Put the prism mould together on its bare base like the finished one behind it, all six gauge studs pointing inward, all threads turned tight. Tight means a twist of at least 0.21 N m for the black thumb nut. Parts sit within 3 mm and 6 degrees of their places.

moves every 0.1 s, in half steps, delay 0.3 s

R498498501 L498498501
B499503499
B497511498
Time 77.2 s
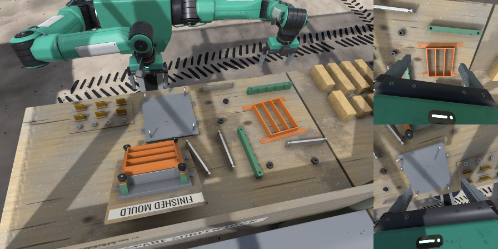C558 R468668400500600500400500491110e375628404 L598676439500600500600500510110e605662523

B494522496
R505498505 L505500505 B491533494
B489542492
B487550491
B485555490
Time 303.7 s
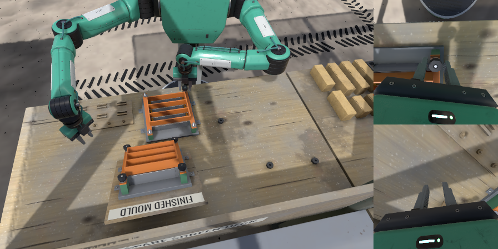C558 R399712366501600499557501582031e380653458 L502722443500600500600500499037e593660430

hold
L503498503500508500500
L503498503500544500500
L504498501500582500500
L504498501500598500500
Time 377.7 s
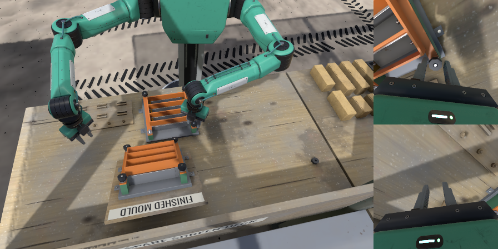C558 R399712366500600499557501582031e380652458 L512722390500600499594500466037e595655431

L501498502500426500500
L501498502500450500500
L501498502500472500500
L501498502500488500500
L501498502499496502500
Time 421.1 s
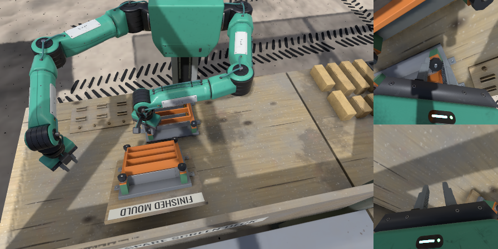C558 R391712336501600499556501583031e370652429 L462722381499600500409499542027e552659402

hold
L503498503
hold
hold
hold
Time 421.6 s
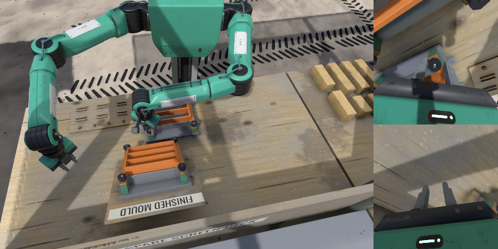C558 R390712337501600499556501583031e370652429 L461723381500600500410500543037e552660402

hold
L501486502
L501472502
L505456505500496500500
L510446509500488500523
L520446518499470502500e519464499
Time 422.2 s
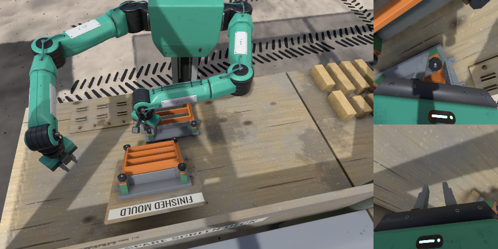C558 R391712336501600499556501583031e370652429 L462722381499600500410499543037e552659402

L529452529500450500500e527466499
L540458536500434500500e540478499
L544462542500424500500e542478499
L546466544500420500500e541474501
L546466544500420500500e541474503
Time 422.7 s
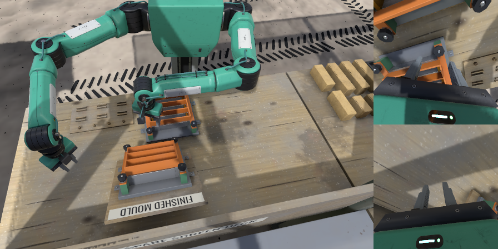C558 R391712336501600499556501583031e370652429 L465709385499600500402499522060e557651402

L546464544502418501500e546474505
L546464544502418501500e544474506
L546466544500420500500e539468509
L546466544501420498500e538466511
L546464544502418501500e538466513
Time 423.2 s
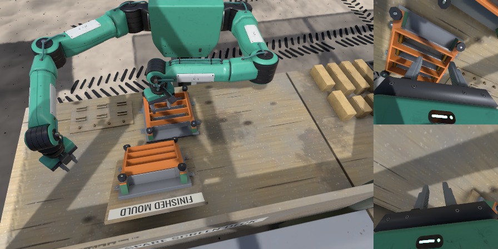C558 R391712336501600499556501583031e370652429 L477699396499600499414498448060e570643403

L546464544502420501500e542468514
L546466542502422501500e539466517
L541470539502428501500e534466518
L531478530500446500500
L521484521501466498500
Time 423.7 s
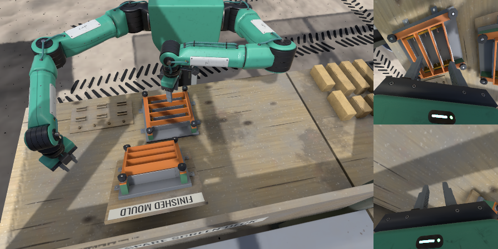C558 R391712336501600499556501583031e370652429 L489689408499600499475499403060e583633407

L509492511502484499500
hold
L502500501500500500500
hold
L503498503
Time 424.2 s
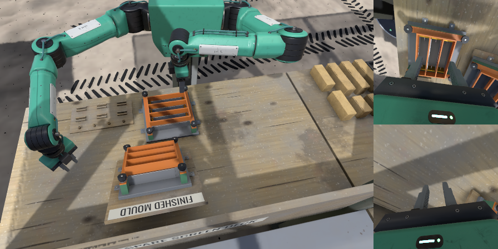C558 R391712337501600499556501583031e370652429 L496684415499600500519500402060e589626410

hold
hold
hold
hold
hold
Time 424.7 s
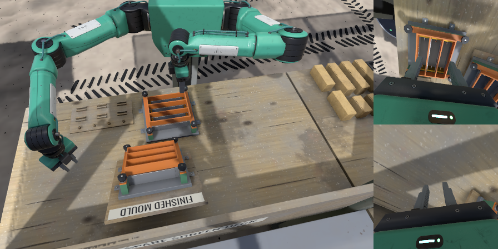C558 R391712336501600499556501583031e370652429 L496684415499600500519500402060e589626410

hold
hold
hold
hold
hold
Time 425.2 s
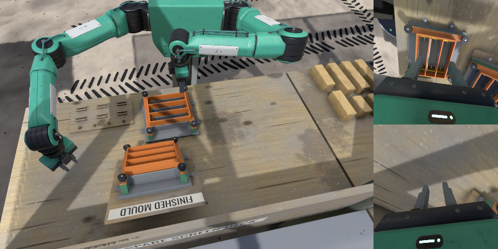C558 R391712336501600499556501583031e370652429 L496684415499600500519500402060e589626410

done
